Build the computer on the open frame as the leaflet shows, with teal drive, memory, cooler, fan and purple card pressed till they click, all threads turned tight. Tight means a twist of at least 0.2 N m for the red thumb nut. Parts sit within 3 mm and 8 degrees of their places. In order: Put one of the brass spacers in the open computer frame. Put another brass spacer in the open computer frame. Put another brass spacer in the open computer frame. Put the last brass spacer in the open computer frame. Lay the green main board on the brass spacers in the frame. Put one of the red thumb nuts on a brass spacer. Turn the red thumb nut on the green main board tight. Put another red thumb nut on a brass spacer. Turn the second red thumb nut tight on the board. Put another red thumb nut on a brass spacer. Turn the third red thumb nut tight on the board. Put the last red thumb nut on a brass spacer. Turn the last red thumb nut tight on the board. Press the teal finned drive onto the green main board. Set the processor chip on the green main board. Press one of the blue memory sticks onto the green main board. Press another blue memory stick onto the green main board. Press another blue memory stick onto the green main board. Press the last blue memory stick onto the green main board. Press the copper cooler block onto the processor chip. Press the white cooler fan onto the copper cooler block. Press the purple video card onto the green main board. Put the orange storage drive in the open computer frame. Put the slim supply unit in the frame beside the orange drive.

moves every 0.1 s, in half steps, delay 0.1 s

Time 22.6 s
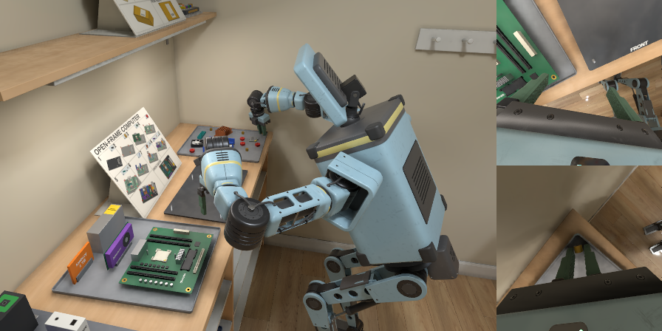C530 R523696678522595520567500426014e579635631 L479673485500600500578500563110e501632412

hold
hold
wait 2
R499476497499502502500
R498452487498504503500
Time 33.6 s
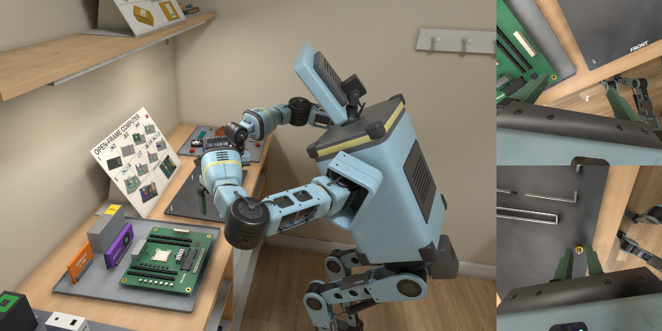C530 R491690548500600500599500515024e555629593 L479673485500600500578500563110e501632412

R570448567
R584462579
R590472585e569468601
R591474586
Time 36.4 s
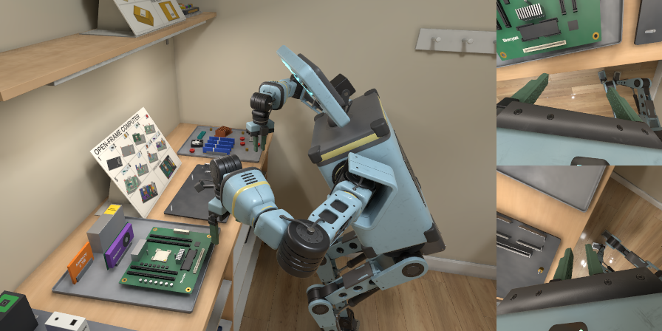C530 R509673581500600500587500550024e551619647 L490673448500600500549500587110e538632389

B517486581
B518486580
B518486579
B517487576
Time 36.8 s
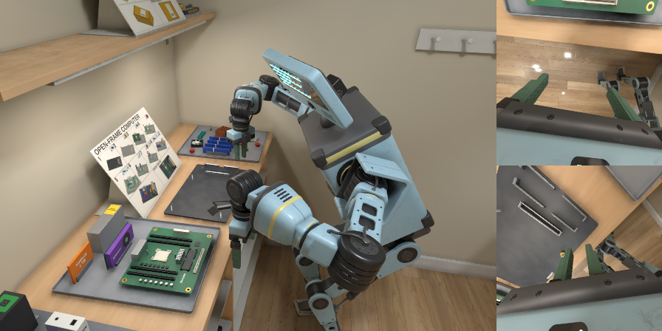C530 R493673564500600500574500567024e524619639 L502673430500600500529500596110e558632383

B515487572
B514488566
B512490559
B511491552
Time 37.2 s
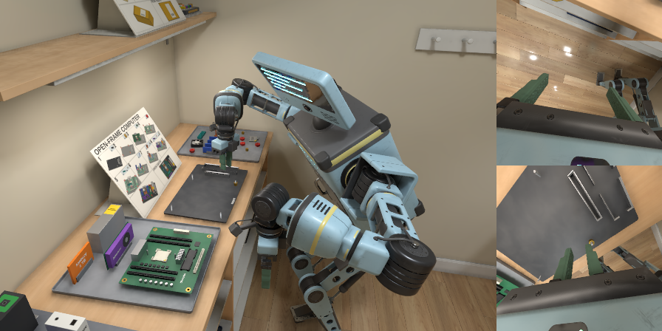C530 R480673544500600500559500581024e494619623 L517673415500600500508500600110e583632381

B509492544
B507494534
B505495525
B503497515
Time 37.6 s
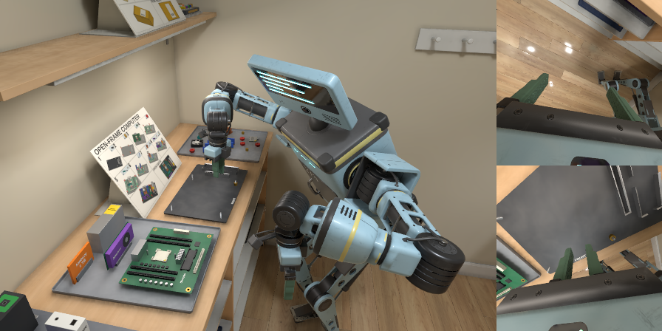C530 R475673532500600500548500588024e477619610 L527673408500600500496500600110e598632382

hold
hold
R496496523498506495504 B500500500
R492494551497512489500
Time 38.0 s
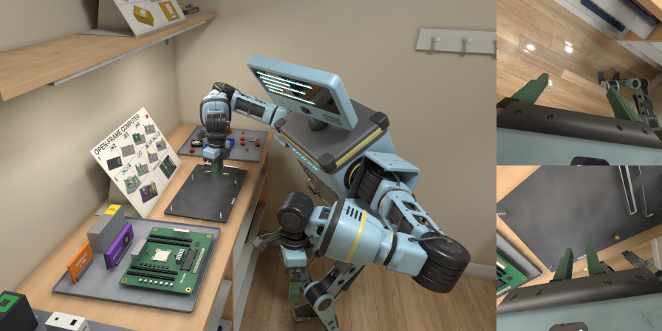C530 R474673530500600500547500588024e474619608 L529673407500600500494500600110e601632383

R486492577495522481500
R484490594494530474500
R484488597493534468500
R487488589490536469500e550526583
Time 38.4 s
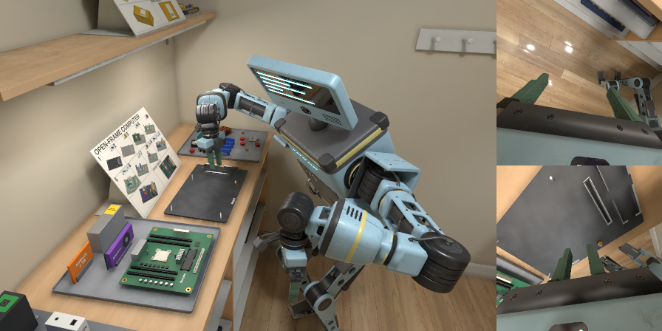C530 R471671548515599495562495578028e480624623 L529673407500600500494500600110e601632383

R487488580487536470500e551520572
R487488575487536470500
R487488571484536471500
R485488567483536472500
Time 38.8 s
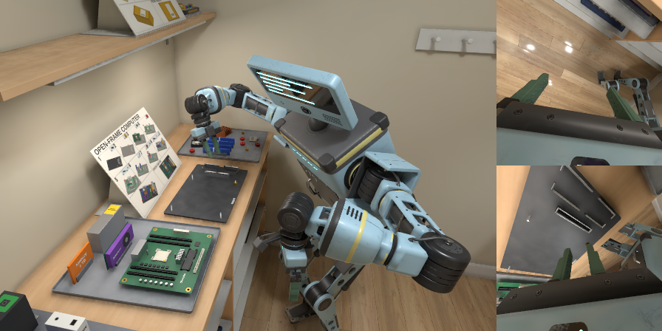C530 R468668565534592478579485560028e491629640 L529673407500600500494500600110e601632383

R483488566482536474500
R482488564480536475500
R481488563479536477500
R476490562477538476500
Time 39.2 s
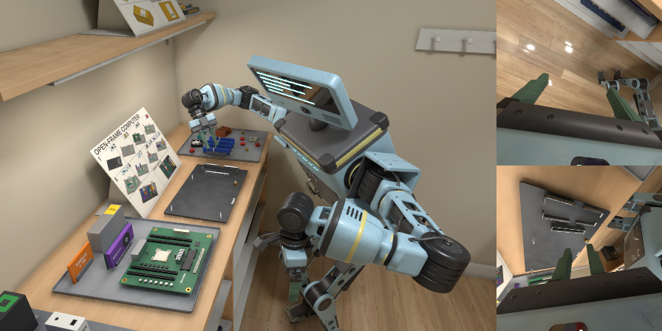C530 R465666579541579455589476540028e502635650 L529673407500600500494500600110e601632383

R473490560476538477500
R467492559475536479500
R459494560474536481500
R453496559473536483500
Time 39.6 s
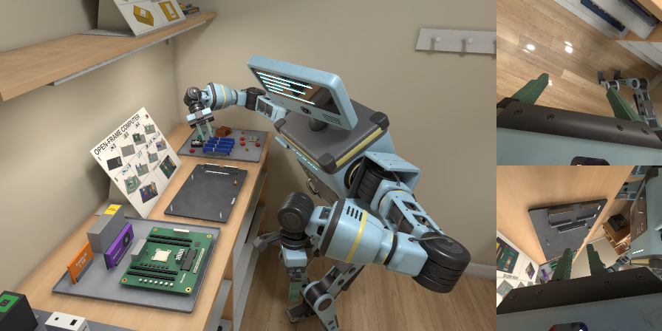C530 R458664592537562431592467519028e511639655 L529673407500600500494500600110e601632383

R443500555471536486500
R433506549470536488500
R418514539468538487500
R406520528469538489500
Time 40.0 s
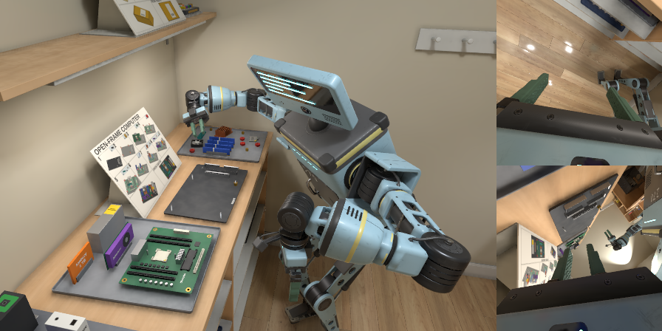C530 R443665605518538409591458500028e511640656 L529673407500600500494500600110e601632383

R395526519470534492500
R392530512473530494500e424510448
R408530501484520496500e420512439
R424526492492510498500
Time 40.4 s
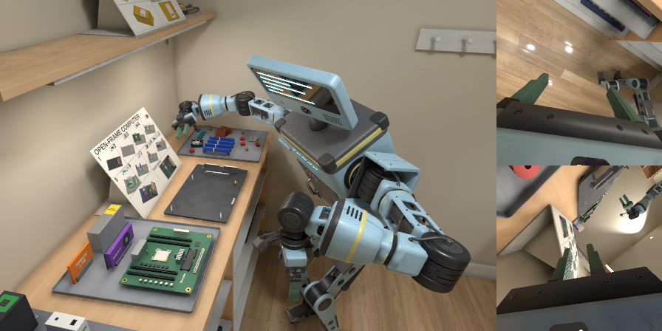C530 R424670609500521402588453490028e500642649 L529673407500600500494500600110e601632383

R441524483496504500500
R463520472
R485512466
R497504477
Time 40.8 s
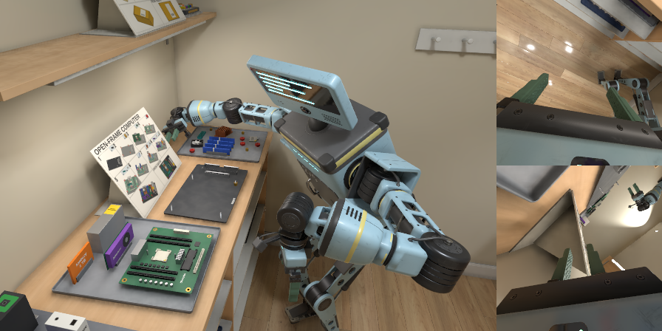C530 R413675605497518402587452488028e487646636 L529673407500600500494500600110e601632383

hold
hold
hold
R505502487502500497500
R509502473501502494500
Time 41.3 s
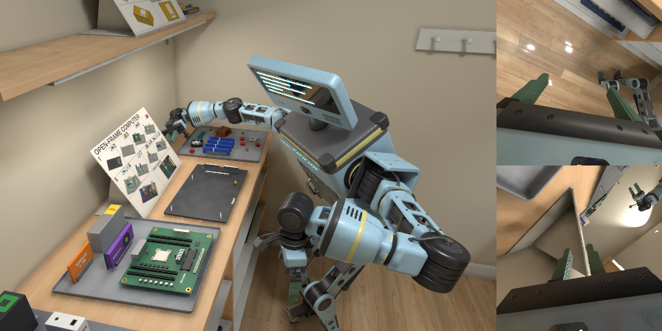C530 R413675603497518402587452488028e487646636 L529673407500600500494500600110e601632383

R508504465499502493500
R503504467
R500504468
R500504472
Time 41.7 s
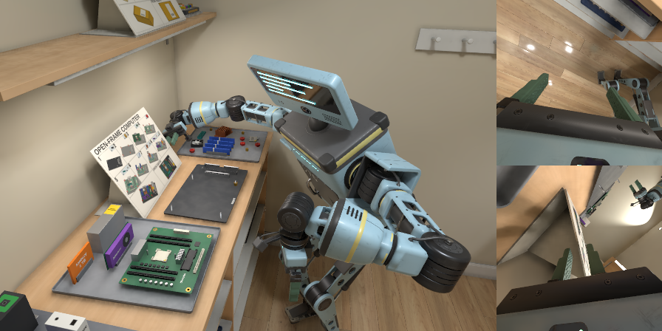C530 R414676595497519402585449487028e490645640 L529673407500600500494500600110e601632383

R501504482
hold
hold
R499500502500500500497
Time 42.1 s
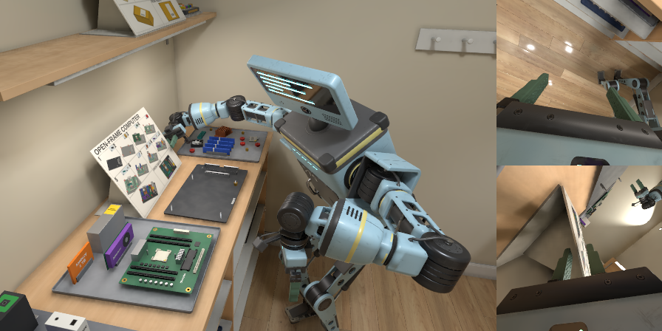C530 R414677592497519402585449488028e490645640 L529673407500600500494500600110e601632383

hold
R500500500500500500497
hold
R500500500500500500497
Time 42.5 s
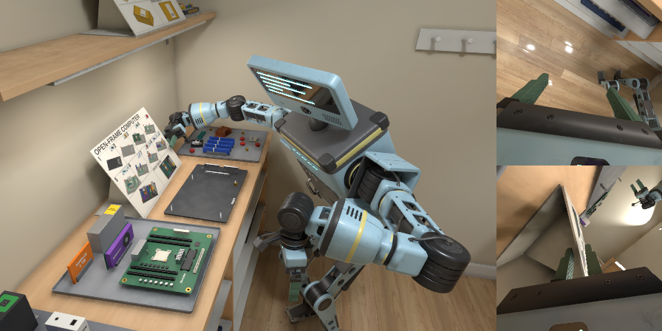C530 R414677592497519402585449488022e490645640 L529673407500600500494500600110e601632383

hold
R500500500500500500497
hold
R500500500500500500497
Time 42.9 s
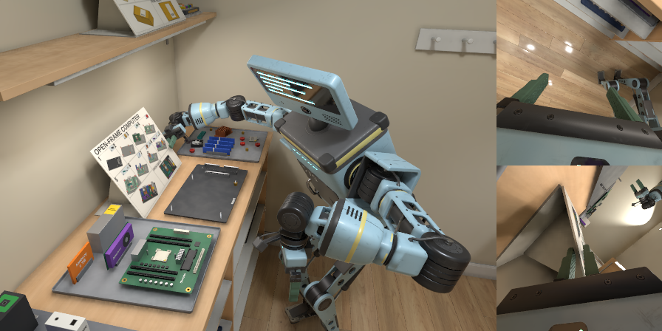C530 R414677592497519402585449488016e490645640 L529673407500600500494500600110e601632383

hold
R500500500500500500497
hold
R500500500500500500497
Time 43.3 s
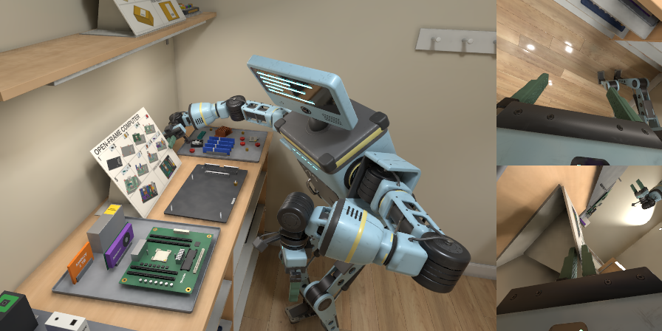C530 R414677592497519402585449488010e490645640 L529673407500600500494500600110e601632383

hold
R500500500500500500497
hold
hold
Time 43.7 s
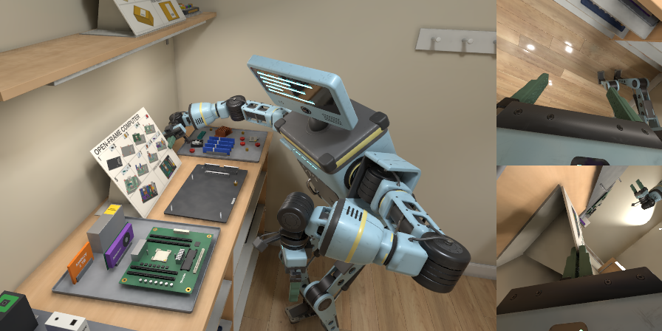C530 R414677592497519402585449487003e490645640 L529673407500600500494500600110e601632383

hold
R506500506
R513500510500500500507
R520500514
R523500516500502500500
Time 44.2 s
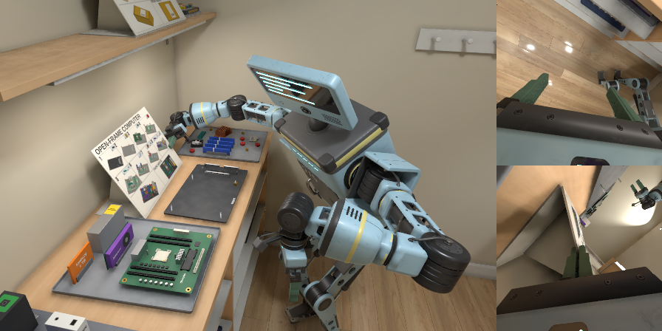C530 R416677593496519402585449487003e493644643 L529673407500600500494500600110e601632383

R525500516
R525500516498502499500
R523500516498502499500
R523500516
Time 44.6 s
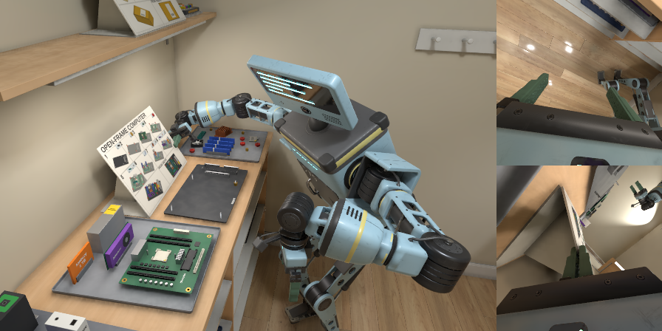C530 R421677596495520402585449485003e498643647 L529673407500600500494500600110e601632383

R522500515498502499500
R516500512
R510500506
hold
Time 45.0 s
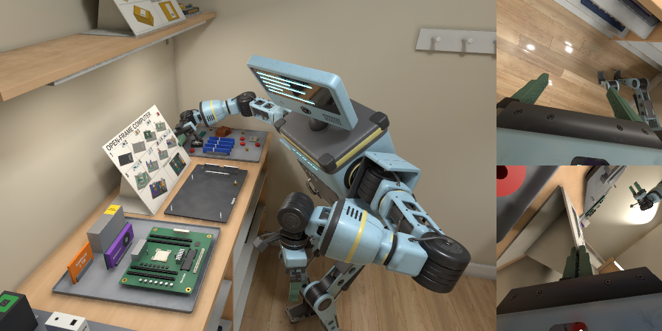C530 R425677599493519402584449484003e503643651 L529673407500600500494500600110e601632383

hold
R500500500500500500500
hold
hold
R500500500500500500519
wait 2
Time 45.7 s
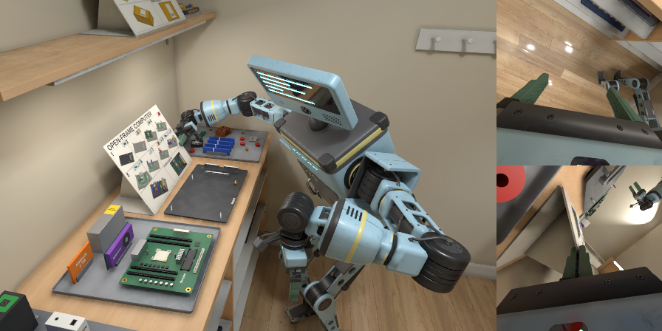C530 R425677600493519402584449484007e503643651 L529673407500600500494500600110e601632383

hold
R500498509
R501496526
R502494540
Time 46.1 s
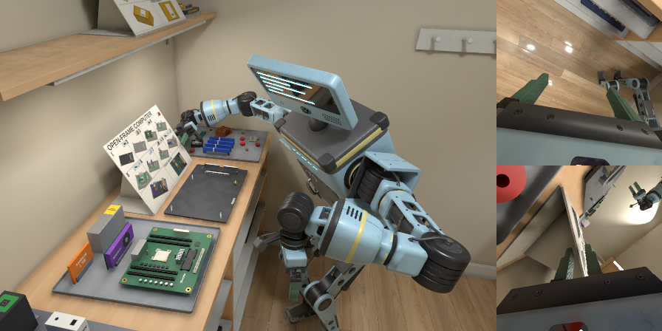C530 R425676600493519402584449484022e503643651 L529673407500600500494500600110e601632383

R503492548
R511488554506498501500
R522484563521494503500
R529484574536490506513
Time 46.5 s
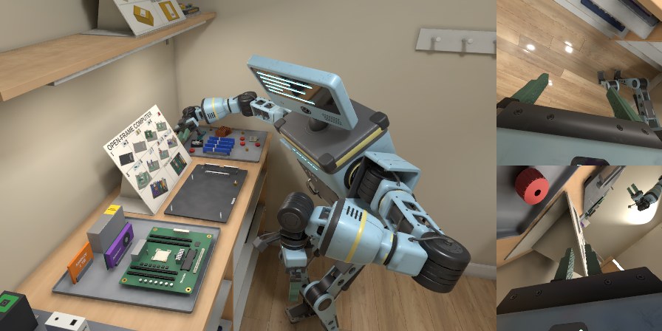C530 R427675610494521402585449483022e504643652 L529673407500600500494500600110e601632383

R532486582548488509500
R533490583555486508500
R532496582558484507500
R527502582558484507500
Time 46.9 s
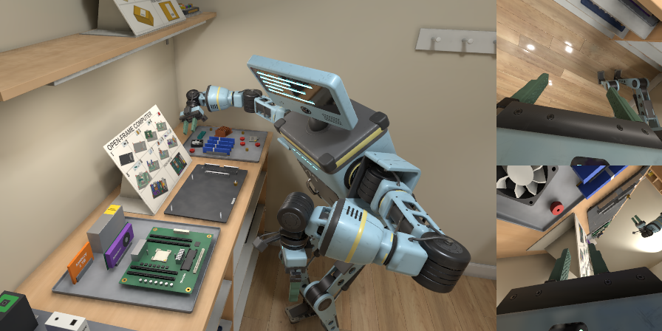C530 R434671629500556417589462475035e509639655 L529673407500600500494500600110e601632383

R524506580558484507500
R524510580557484509500
R523512582557484509500
R523514586560486508500
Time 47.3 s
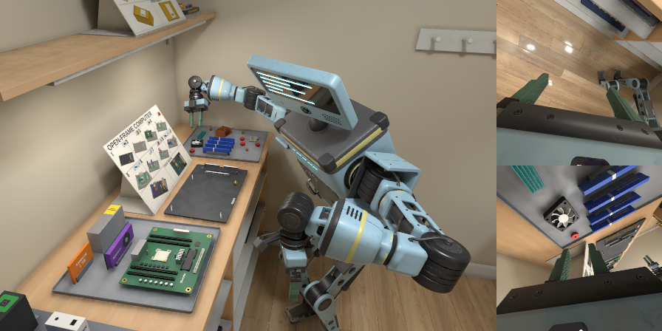C530 R439672645504582443593476473035e511638656 L529673407500600500494500600110e601632383

R522516591560486508500
R525516599557484509500
R525514606553486507500
R527518607540490506500
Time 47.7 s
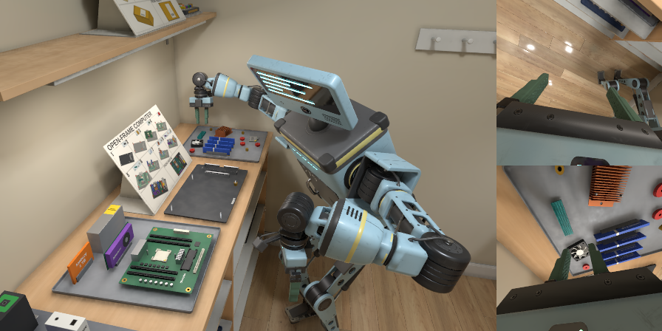C530 R445675667502599487598495478035e519639659 L529673407500600500494500600110e601632383

R530524602520494502500
R526540584
R518558558
R510562531
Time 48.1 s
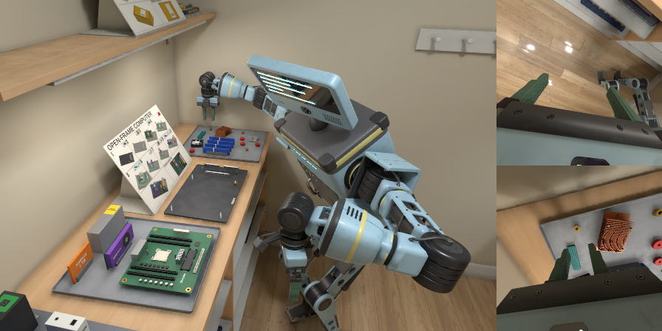C530 R451682687501600500598499482035e523640661 L529673407500600500494500600110e601632383

R503550511
R500530500
R498512499
R498502499
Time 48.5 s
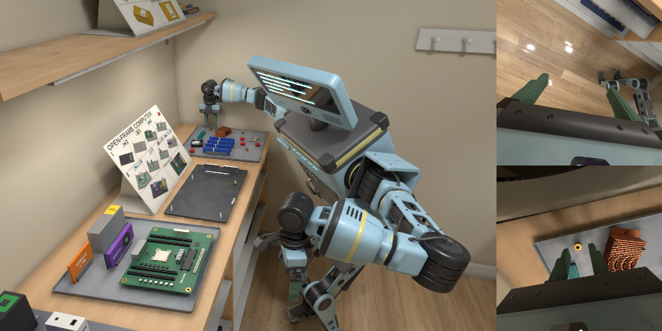C530 R452691690501600501598499482035e523640661 L529673407500600500494500600110e601632383

Re503518499
Re503518499
Re503518499
Re503518499
R500498500
hold
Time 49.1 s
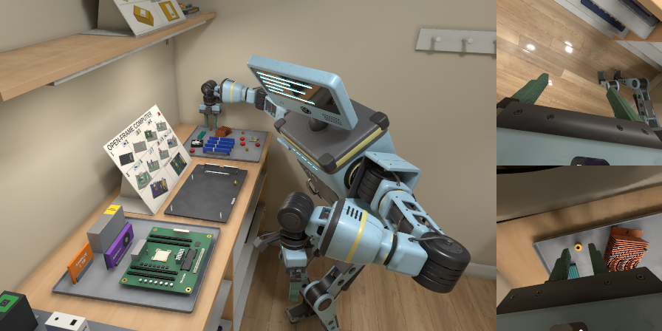C530 R452691690501600501598499482035e523640661 L529673407500600500494500600110e601632383

R500498500
hold
hold
R498514503501500503500
R497528505
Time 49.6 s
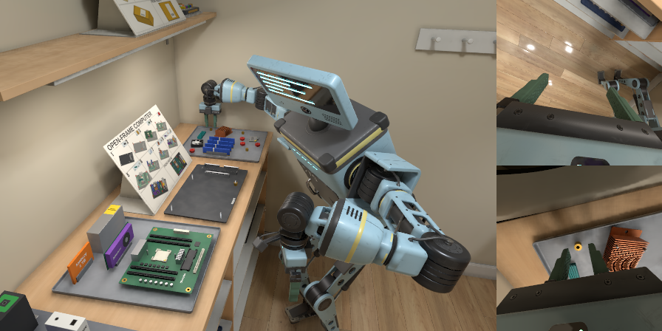C530 R452691690501600501598499482035e523640661 L529673407500600500494500600110e601632383

R498526503
R500514500
R500504500
hold
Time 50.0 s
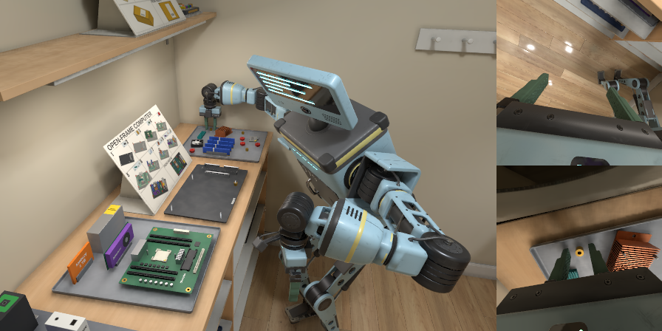C530 R451696690500600501598500482035e524640661 L529673407500600500494500600110e601632383

R500500500500500500465
hold
hold
hold
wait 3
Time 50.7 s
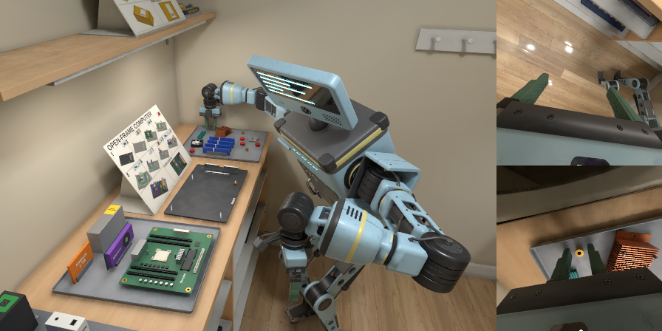C530 R451696690500600501598500482024e524640661 L529673407500600500494500600110e601632383

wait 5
R498502499
hold
hold
R500478500
R499452493
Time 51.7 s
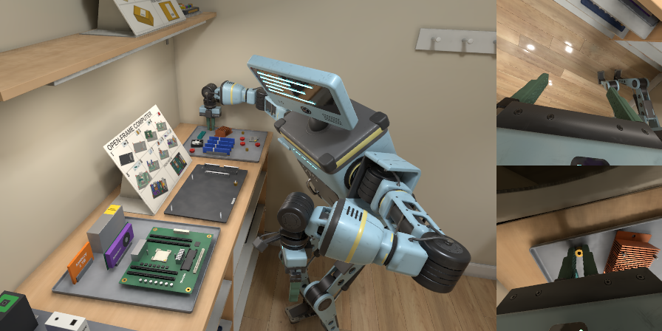C530 R451695690500600501598500482014e524640661 L529673407500600500494500600110e601632383

R497438464500494500500
R495442431500488500500
R493462399500484500500
R491484382499482497500e505504503
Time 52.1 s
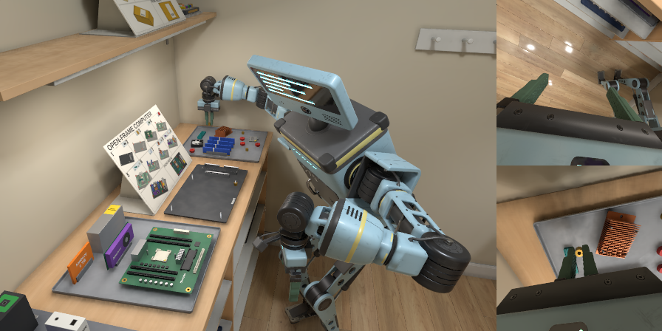C530 R450683680500600501599501487014e525639662 L529673407500600500494500600110e601632383

R489494372499480497500e492506498
R487496369498476499500
R489498370498474499500
R489498370498474499500
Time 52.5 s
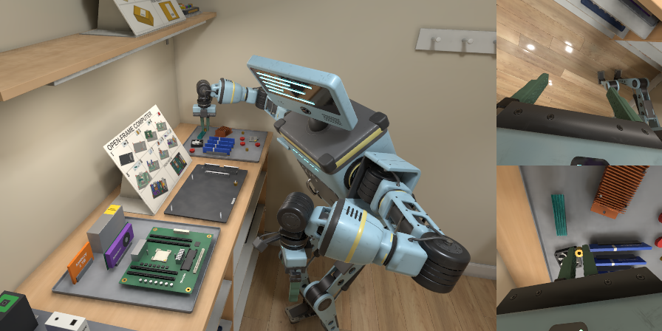C530 R448682653500600501600500504014e524640662 L529673407500600500494500600110e601632383

R488498371500472500500
R488498371500470500500
R489500372498470499500
R489498372498470499500
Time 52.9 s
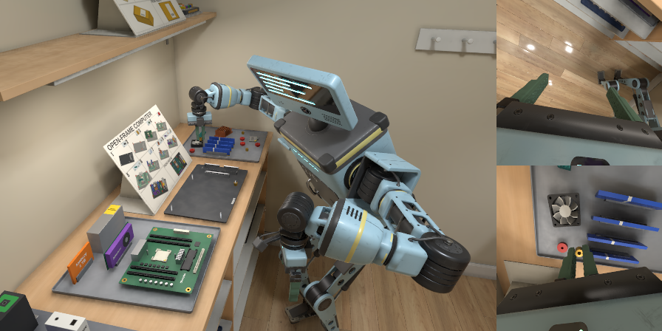C530 R445682625500600502597499525014e516639658 L529673407500600500494500600110e601632383

R488498371498468499500
R488498371500468500500
R489498372500468500500e429486446 Le499500502
R489496372499468502500e430480440
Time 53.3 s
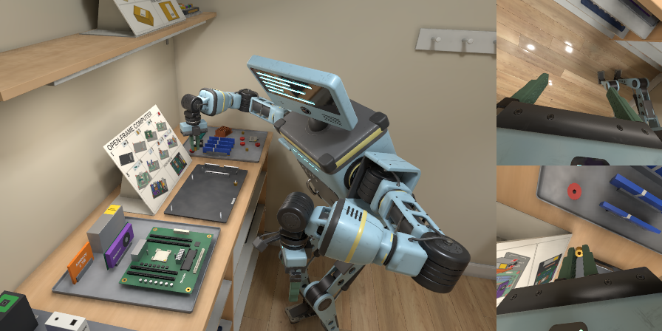C530 R442681597500600501588499547014e501639649 L529673407500600500494500600110e601632383

R488496374499468502500
R488498374498468499500
R488496371498470499500
R489498372500472500500
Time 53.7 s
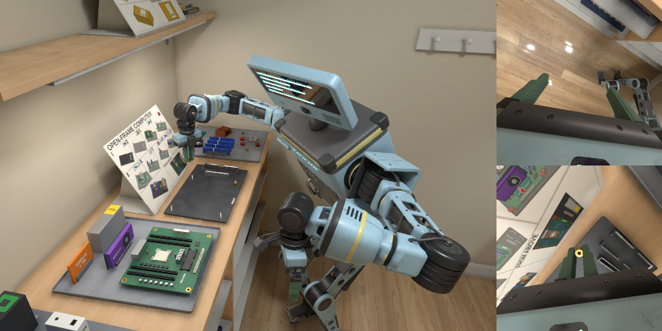C530 R439680566500600501573499568014e482635630 L529673407500600500494500600110e601632383

R489498372500472500500
R489498372499472502500e454488398
R489498372499474502500
R489496372499476502500
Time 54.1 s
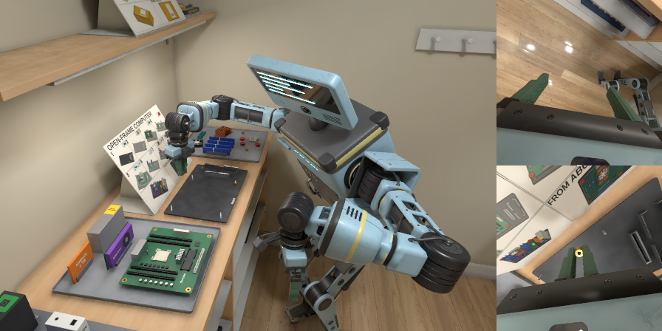C530 R437680542500600501559499580014e473634613 L529673407500600500494500600110e601632383

R489500372500480500500
R487502376500482500500
R489512388499484502500
R492522408499488502500
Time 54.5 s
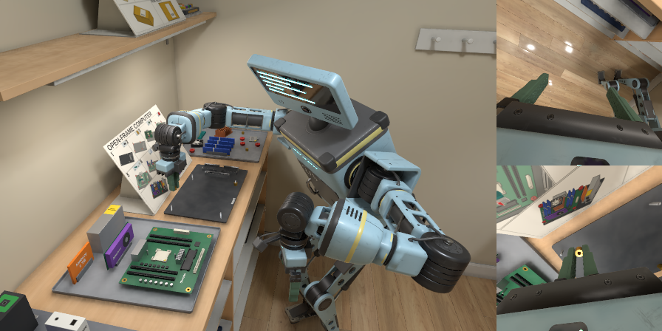C530 R435681515501600501547499588014e468633587 L529673407500600500494500600110e601632383

R495530444
R498530478
R499520497
hold
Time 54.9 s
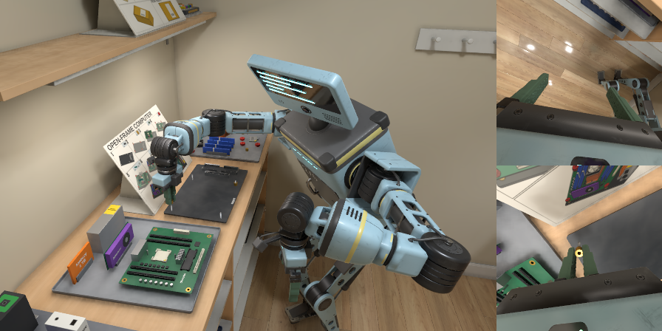C530 R434687504500600501543499590014e468636574 L529673407500600500494500600110e601632383

hold
hold
R499504502498500499500
R497508501
R498510499
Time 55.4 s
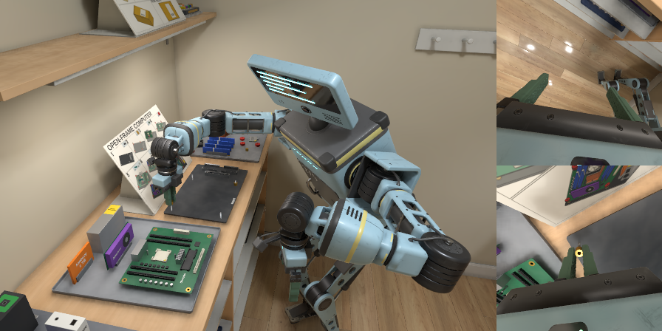C530 R434687504500600500543500590014e468636574 L529673407500600500494500600110e601632383

R500512500
R500516500
R500520500
R500520500
